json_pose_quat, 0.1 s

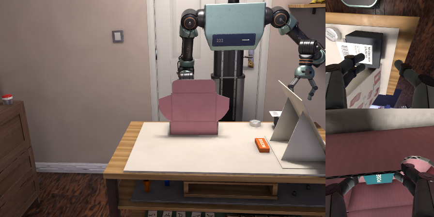R 421 -240 33, 44 5 -90, -1 100 5, 63, tips 0 -43 146, 12 37 147, -12 37 147. L 370 302 162, 21 -9 -97, 0 100 -9, 59, tips 0 39 145, 12 -38 146, -12 -38 146. Base. Camera 1834 -211 592, -94 -10 -32, -10 99 -3
{"right": {"position": [0.421, -0.240, 0.033], "rotation": [0.226, 0.003, 0.974, 0.027], "gripper": 0.063, "thumb": [0.000, -0.043, 0.146], "index": [0.012, 0.037, 0.147], "middle": [-0.012, 0.037, 0.147]}, "left": {"position": [0.370, 0.302, 0.162], "rotation": [0.105, -0.002, 0.994, -0.045], "gripper": 0.059, "thumb": [0.000, 0.039, 0.145], "index": [0.012, -0.038, 0.146], "middle": [-0.012, -0.038, 0.146]}, "base": [0.000, 0.000, 0.000]}

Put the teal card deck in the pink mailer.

{"right": {"position": [0.421, -0.240, 0.034], "rotation": [0.226, 0.003, 0.974, 0.028], "gripper": 0.074, "thumb": [0.000, -0.049, 0.146], "index": [0.012, 0.045, 0.147], "middle": [-0.012, 0.045, 0.147]}, "left": {"rotation": [0.105, -0.002, 0.994, -0.044], "gripper": 0.060, "thumb": [0.000, 0.039, 0.146], "index": [0.012, -0.038, 0.147], "middle": [-0.012, -0.038, 0.147]}}
